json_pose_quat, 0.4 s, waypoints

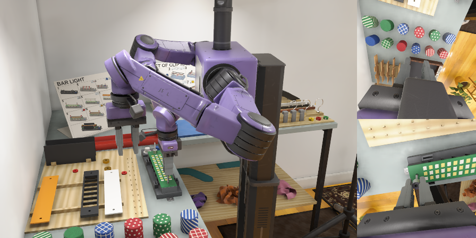R 248 157 921, 0 0 -100, 20 -98 0, 17. L 353 421 1132, 1 0 -100, -98 -21 -1, 28. Base. Camera 254 1282 1540, -4 -93 -36, -100 4 -1
{"right": {"position": [0.248, 0.157, 0.921], "rotation": [0.001, -0.995, -0.101, 0.000], "gripper": 0.017}, "left": {"position": [0.353, 0.421, 1.132], "rotation": [0.001, -0.777, 0.630, -0.003], "gripper": 0.028}, "base": [0.000, 0.000, 0.000]}

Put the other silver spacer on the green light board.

{"right": {"position": [0.249, 0.156, 0.909], "rotation": [0.001, -0.995, -0.100, -0.001], "gripper": 0.000}, "left": {"rotation": [0.001, -0.777, 0.630, -0.002]}}
